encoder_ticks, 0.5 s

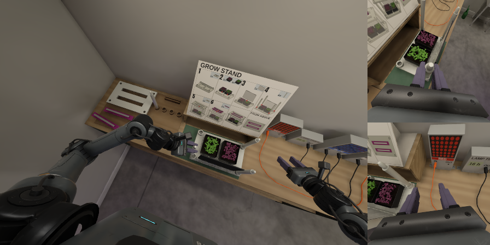R joints 73 95 -112 117 -8 -8 -103, 437 -429 205, 66 24 -71, 34 -94 0, 50. L joints 15 37 -38 130 -65 -32 -122, 334 10 230, 20 -68 -70, -96 -28 0, 21. Torso joints 769. Base. Head 20 69. Camera 213 19 854, 34 12 -93, 34 -94 0
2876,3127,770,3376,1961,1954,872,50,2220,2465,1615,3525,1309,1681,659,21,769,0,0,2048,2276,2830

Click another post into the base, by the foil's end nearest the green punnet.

2876,3127,770,3376,1961,1954,872,50,2223,2453,1598,3521,1302,1682,651,0,769,0,0,2048,2276,2830
